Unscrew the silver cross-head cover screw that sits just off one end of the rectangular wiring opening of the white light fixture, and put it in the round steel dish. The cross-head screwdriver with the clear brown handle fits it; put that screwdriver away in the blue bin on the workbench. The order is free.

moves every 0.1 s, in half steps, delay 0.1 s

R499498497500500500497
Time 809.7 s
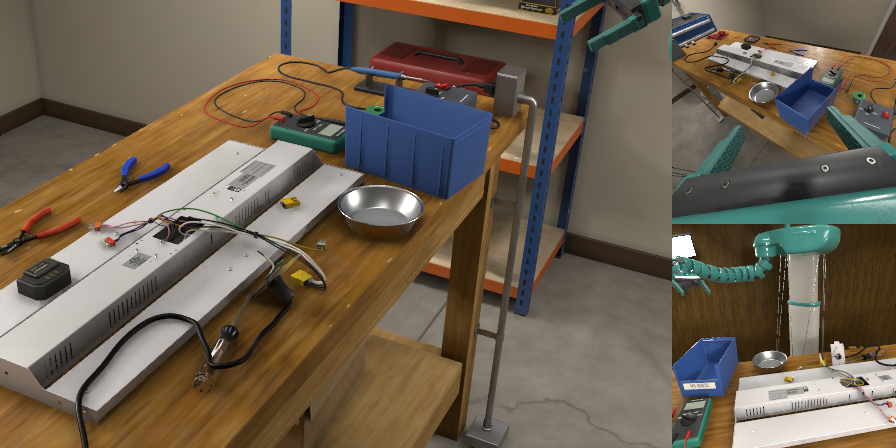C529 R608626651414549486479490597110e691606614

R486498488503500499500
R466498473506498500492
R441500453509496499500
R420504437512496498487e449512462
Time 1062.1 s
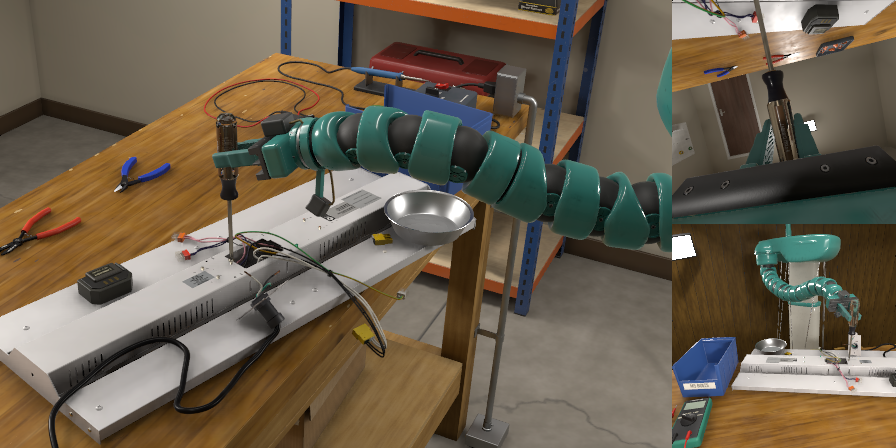C529 R464645557414533538459499409025e572638523

R497510501501480496500e508504533
R498510499501482496500
R499510502501482496500
R500510500501482496500
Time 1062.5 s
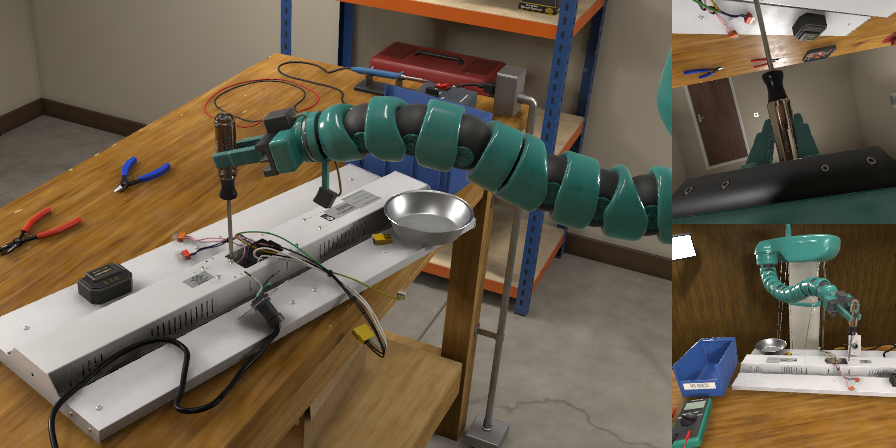C529 R463645557410534526472499404025e574638530

R500510500501482498500
R503510499501482498500
R503508497503482499500
R503508497503482499500
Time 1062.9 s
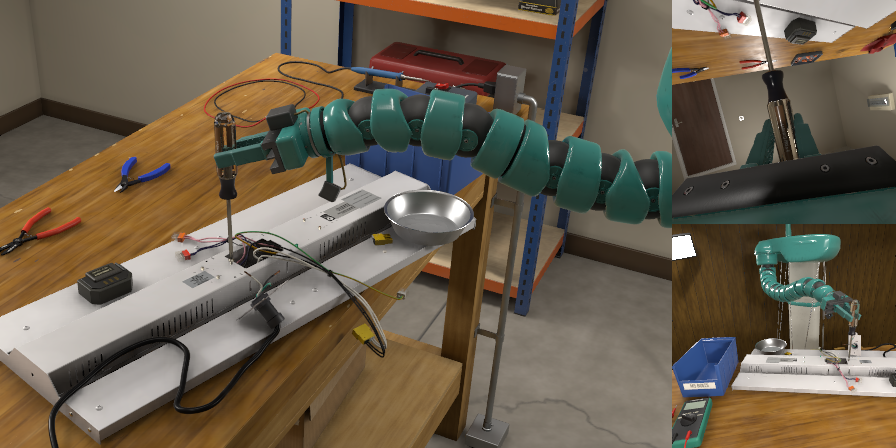C529 R463645557407533514485499401025e576637538

R503508499503482497500
R503508497503482497500
R505510498503482499500
R507510499501482498500
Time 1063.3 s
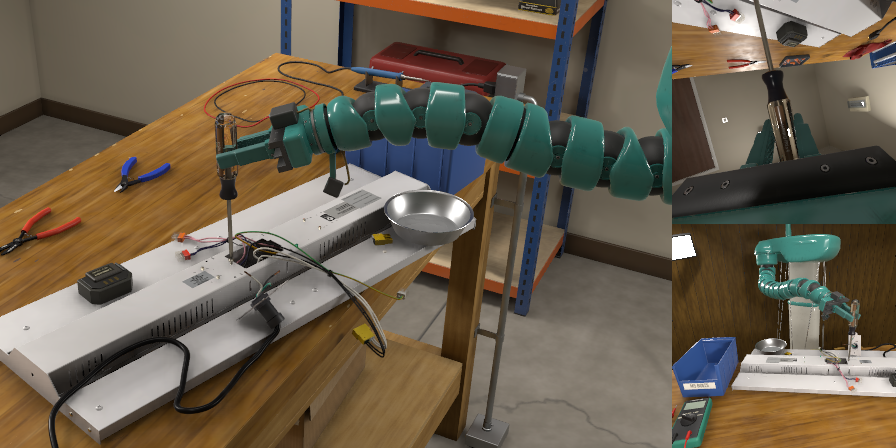C529 R463645557405532503497500400025e579633546

R507510499501482498500
R506510496503480497500
R507510494504480500500
R509510493504478500500
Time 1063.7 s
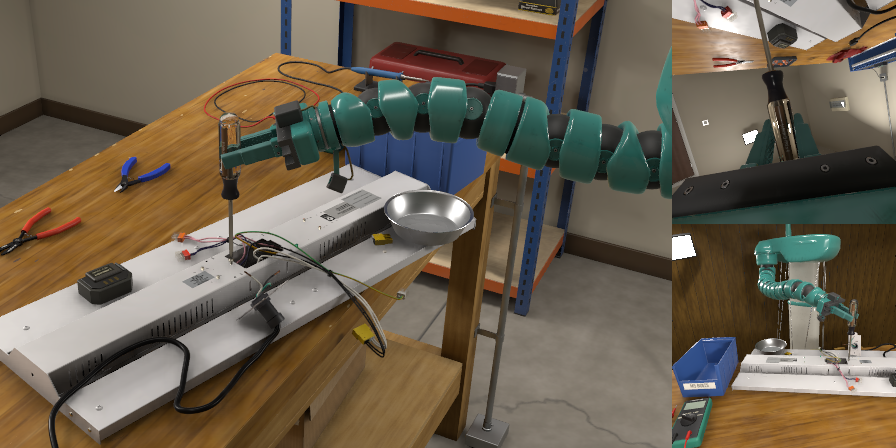C529 R465645557405530490510499401025e580633551

R511510494506476502500
R511510494506474502500
R511512494506476502500
R511512494506478502500
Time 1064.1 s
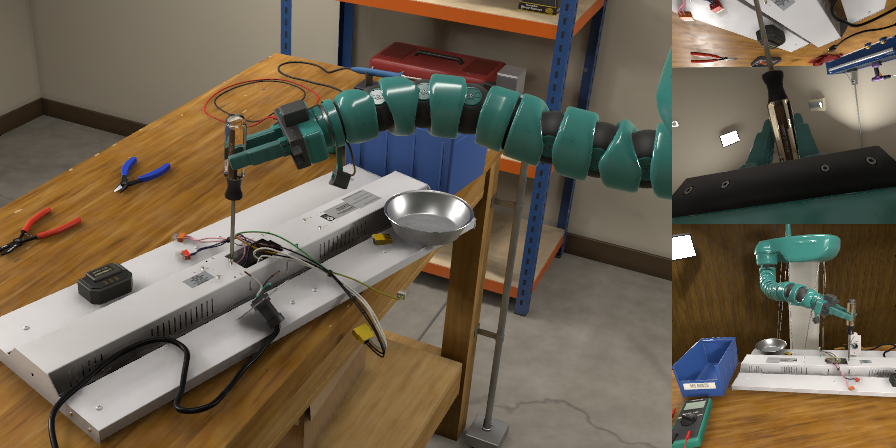C529 R467645556407526474527502404025e580634556

R509510495506484502500
hold
hold
R501508498
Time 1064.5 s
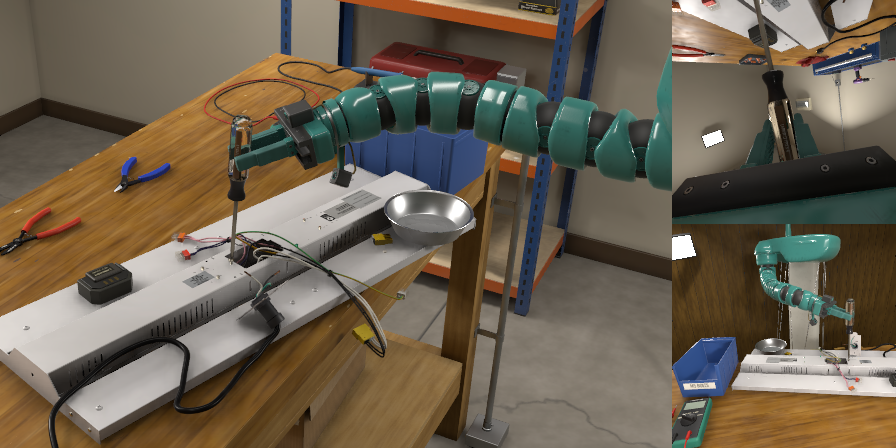C529 R468645555409523467535504407025e580631559

hold
hold
R504506500
R508504501
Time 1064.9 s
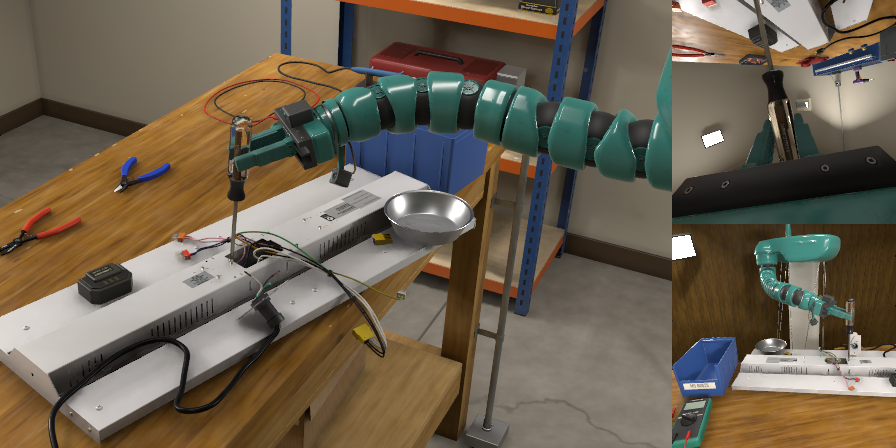C529 R468645555409524467535505407025e579631559

R507496503
R503490503502502494500
R489488500499516491500
R479490498497532490500
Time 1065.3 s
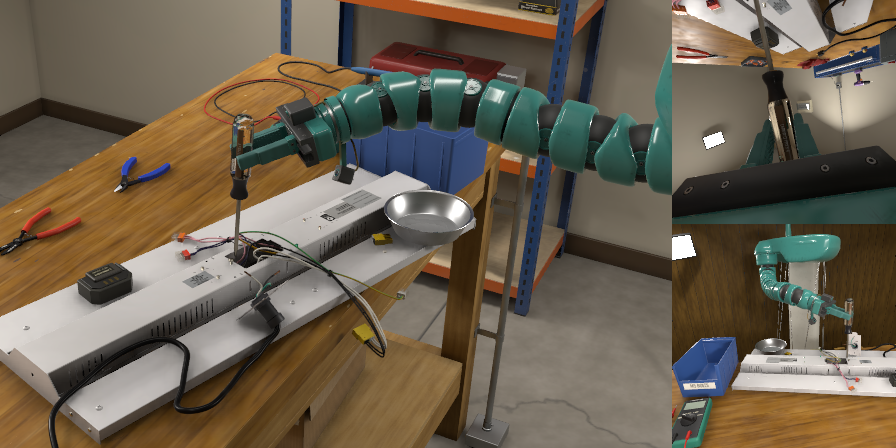C529 R468645556409526469534505406025e580632559

R479494498497542490500
R484498502497546492500
R488498504496548494500
R491496505498550495500
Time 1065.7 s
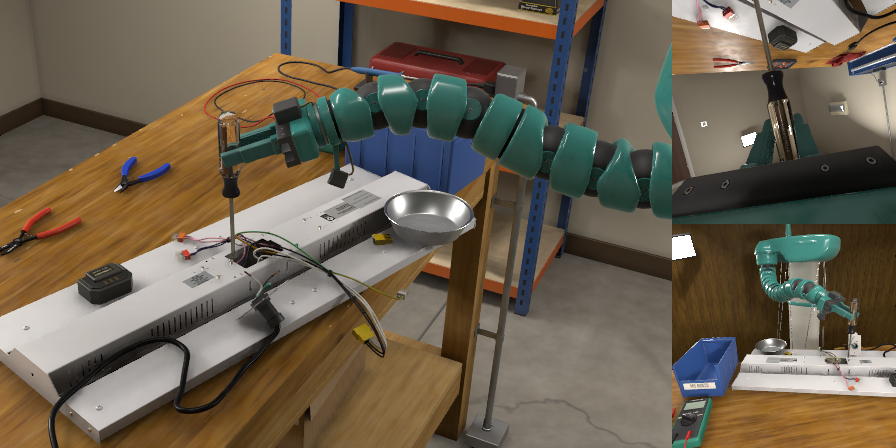C529 R464644556406533495505500400025e578636548

R498498506501556498500e479512407
R503498503502560501500
R509496499500560504500e477498398
R515496500501560507500e476490400
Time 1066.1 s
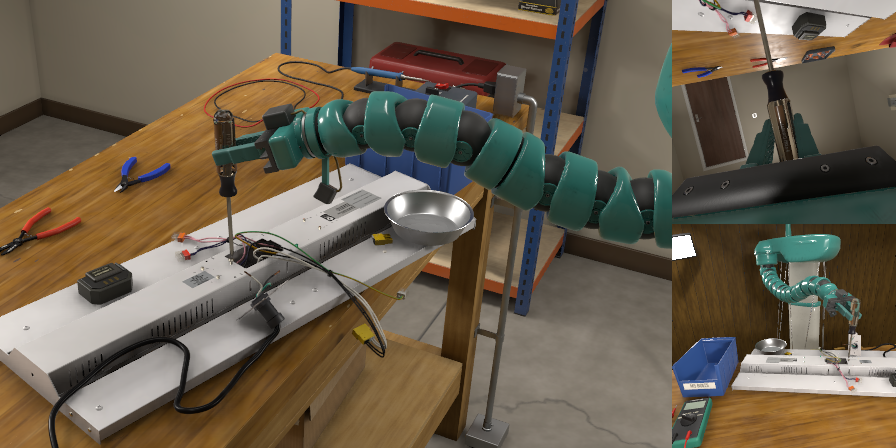C529 R463644557411534531467500406025e573638529

R520496499503558510500e478476400
R522496498504554512500e478464411
R526494495501546513500
R521496496501530509500
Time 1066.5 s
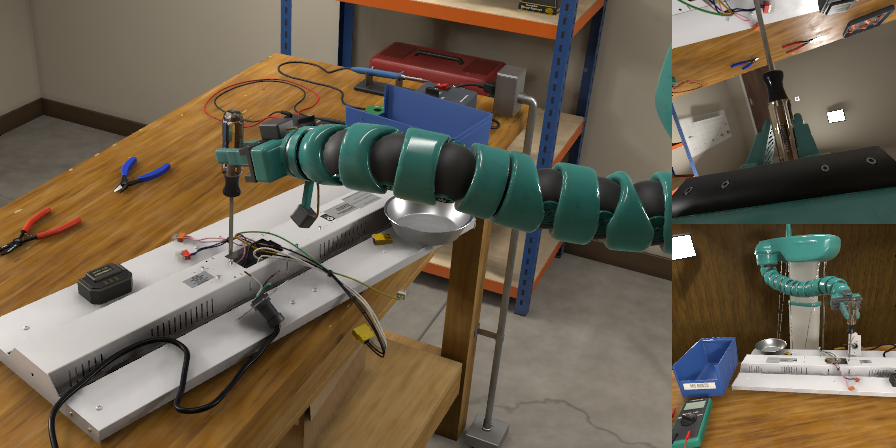C529 R466644558428527563434498425025e568634510

hold
hold
R503500499499500502500
hold
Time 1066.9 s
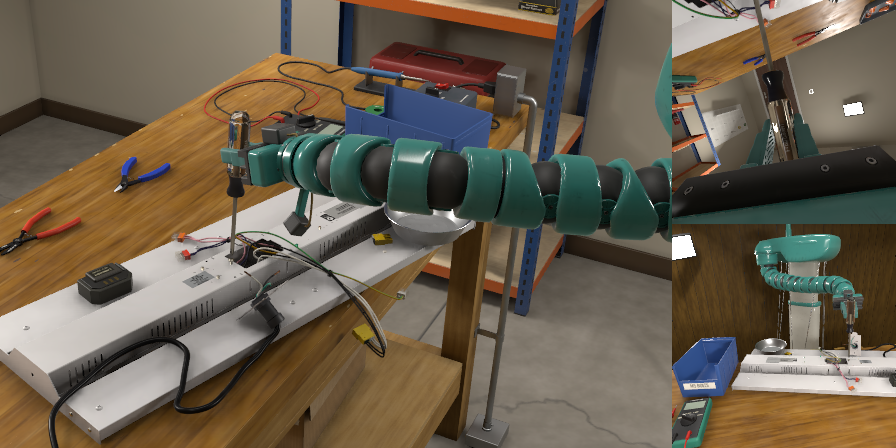C529 R468644557433526570427496432025e566629505

R503498497
hold
hold
R503500499
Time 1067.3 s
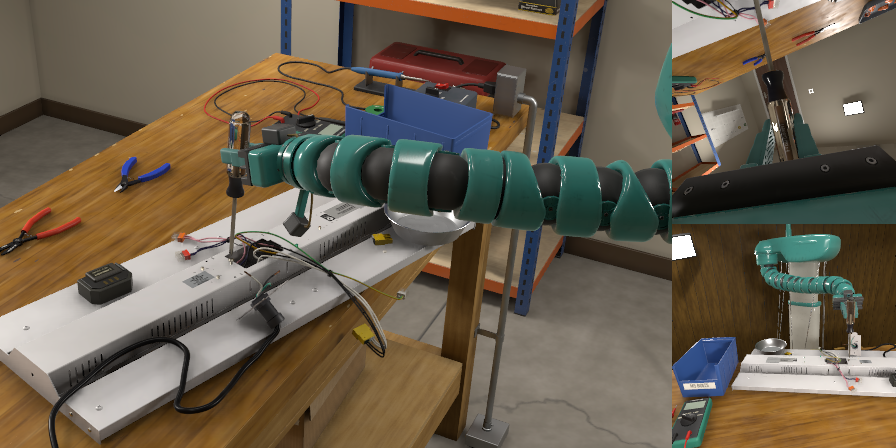C529 R468644557433525570427495432025e567629505

R503504499
R503510499
R503512497
R501510498501494498500
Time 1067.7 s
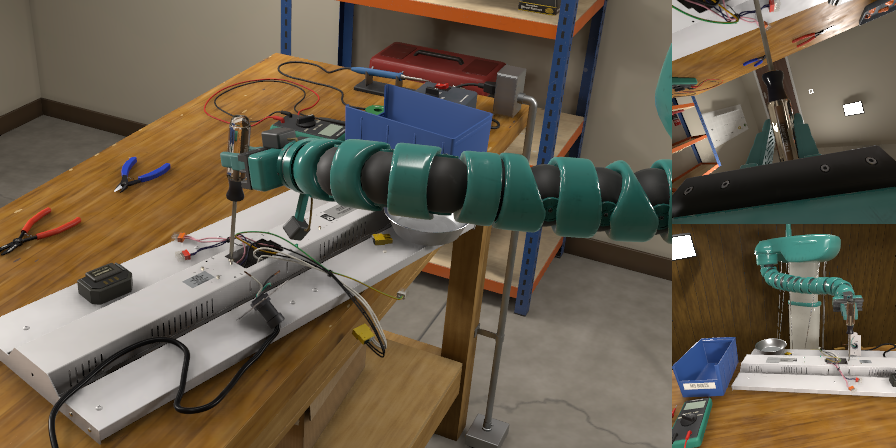C529 R468645557433525570427495432025e567630505

R496510500500488496500
R490510503499480491500
R488510502499476491500
R490510504499474491500
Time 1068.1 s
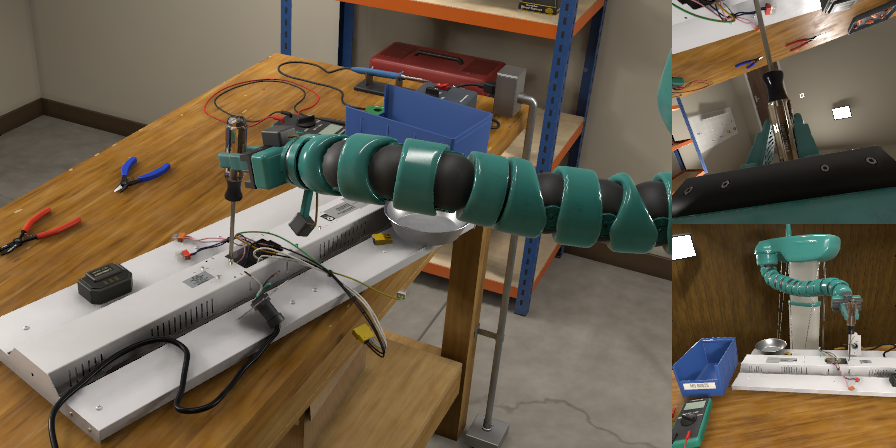C529 R467645557427527562435497424025e568634507

R490510503499474491500
R492510503501474492500
R492510503500474494500
R494510504500474494500
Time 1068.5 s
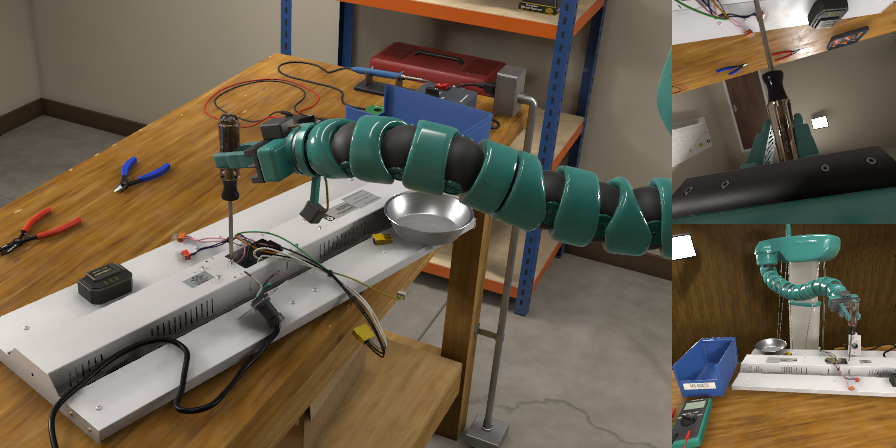C529 R465645557418532547450499414025e570637516

R497510503501476496500
R497510501501478496500
R497510501501480496500
R497510501501480496500e505502535
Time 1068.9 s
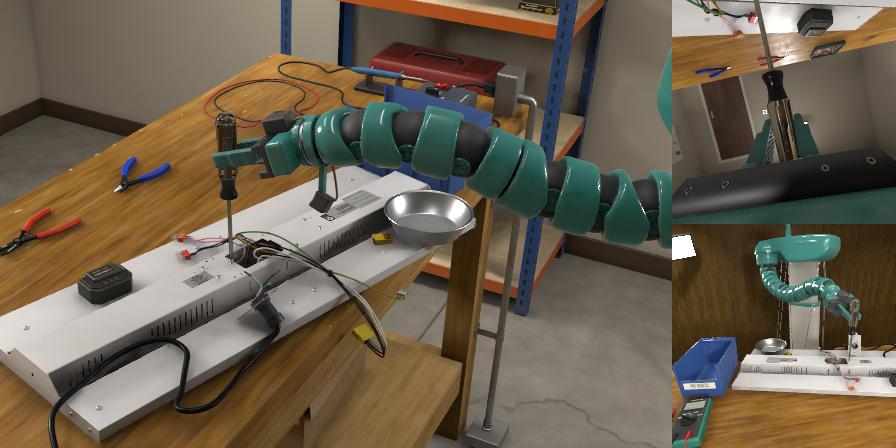C529 R464645557412533533465499406025e573639526

R499510502501480496500e507502535
R500510500501482498500e511498537
R502510501501482498500e512494539
R503510499503482497500
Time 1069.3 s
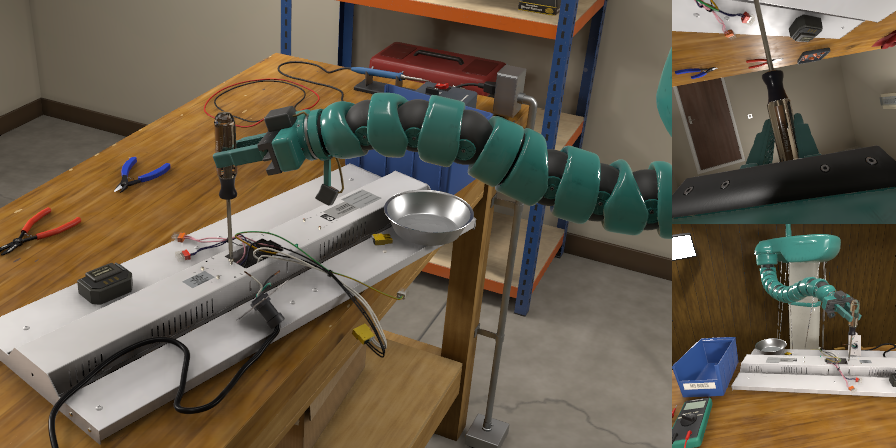C529 R463645558408533521477499403025e575638533

R501510498503482497500
R503510499501482498500
R503508499501482498500
R503508497503482499500
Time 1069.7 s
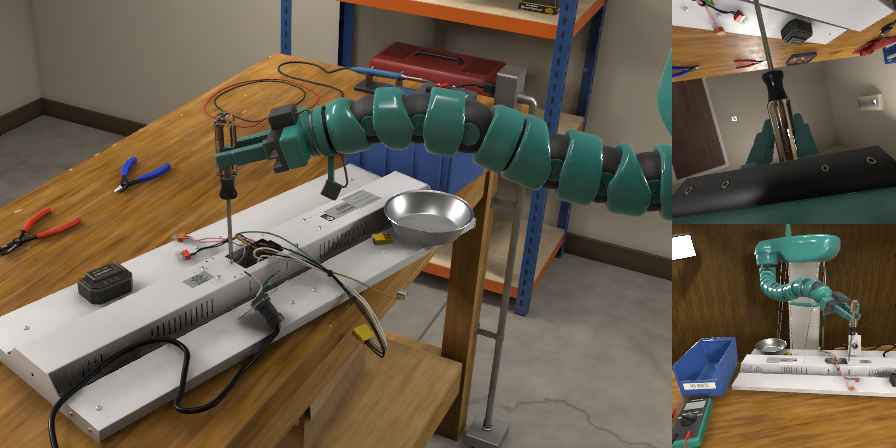C529 R463645557406532509490499401025e577636541

R505510498503482497500
R508510497503482497500
R507510499503482499500
R508510497503480499500
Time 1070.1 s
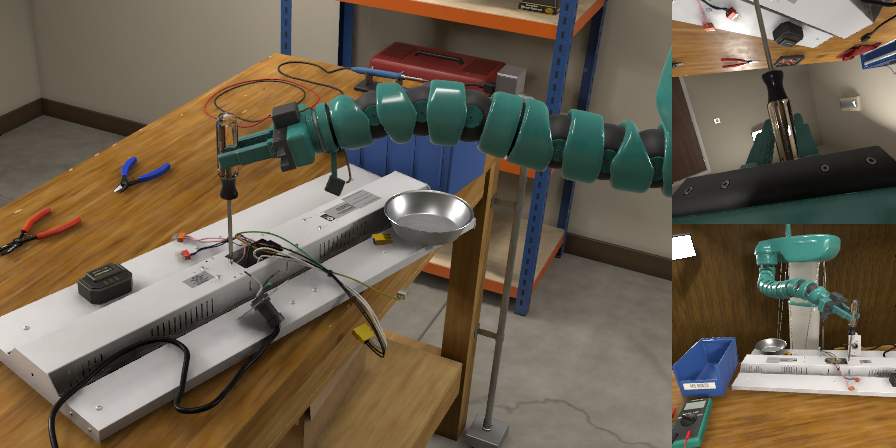C529 R464645557405530497502499400025e579632548

R508510497503480499500
R509510495504480500500
R509510493506478500500
R511510494506476502500
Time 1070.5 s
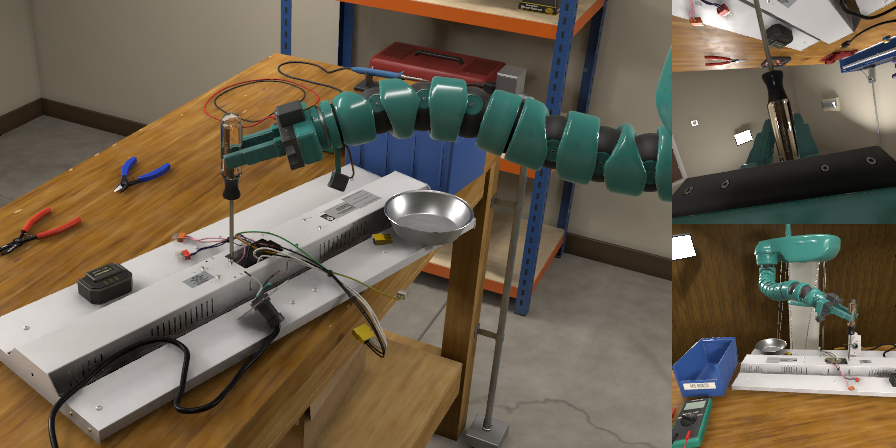C529 R465645556405528484517501401025e580634553

R513510494506474502500
R513512494506476502500
R510510496506482502500
R506510496504490500500
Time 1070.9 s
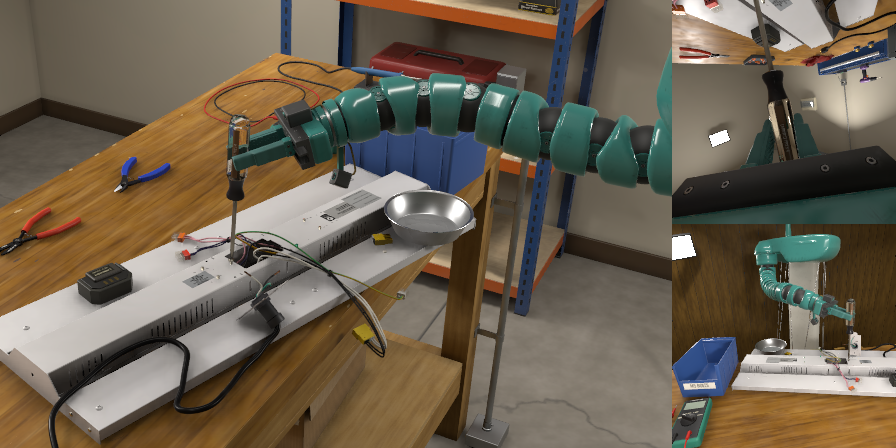C529 R468645555408524469533504406025e580633558

hold
hold
R504506501
R507504503
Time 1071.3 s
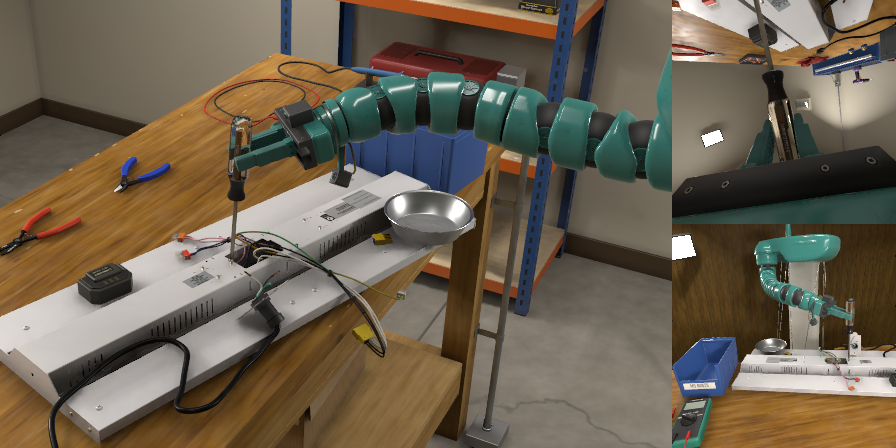C529 R468645555409523467535505407025e580632559

R507496503
R504490501501502496500
R489488500499516491500
R478492500496532490500
